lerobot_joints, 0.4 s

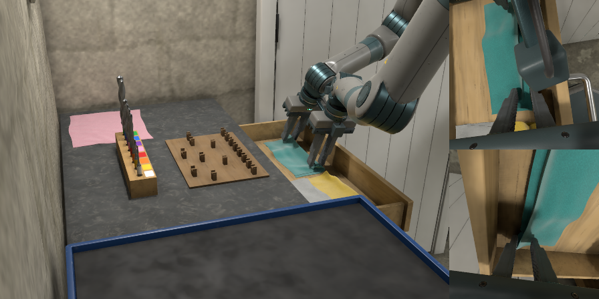R joints 9 33 -51 95 -1 -78 -68, 471 -321 723, 34 -34 -88, 84 53 12, 26. L joints 23 2 -84 82 10 -70 24, 377 -152 721, 26 -19 -95, -85 -51 -13, 26. Torso joints 913. Camera 366 1246 1378, 18 -89 -41, -98 -20 -1
{"right_j1.pos": 9.0, "right_j2.pos": 32.9, "right_j3.pos": -51.0, "right_j4.pos": 95.0, "right_j5.pos": -1.2, "right_j6.pos": -78.2, "right_j7.pos": -67.6, "right_grip.pos": 20, "left_j1.pos": 23.3, "left_j2.pos": 2.1, "left_j3.pos": -84.1, "left_j4.pos": 82.5, "left_j5.pos": 9.9, "left_j6.pos": -70.5, "left_j7.pos": 23.5, "left_grip.pos": 20, "t1.pos": 912.6}

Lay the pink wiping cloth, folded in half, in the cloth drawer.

{"right_j1.pos": 9.0, "right_j2.pos": 33.1, "right_j3.pos": -50.9, "right_j4.pos": 96.1, "right_j5.pos": -1.0, "right_j6.pos": -79.2, "right_j7.pos": -67.8, "right_grip.pos": 20, "left_j1.pos": 23.5, "left_j2.pos": 2.3, "left_j3.pos": -83.9, "left_j4.pos": 83.7, "left_j5.pos": 9.9, "left_j6.pos": -71.7, "left_j7.pos": 23.6, "left_grip.pos": 20, "t1.pos": 912.6}
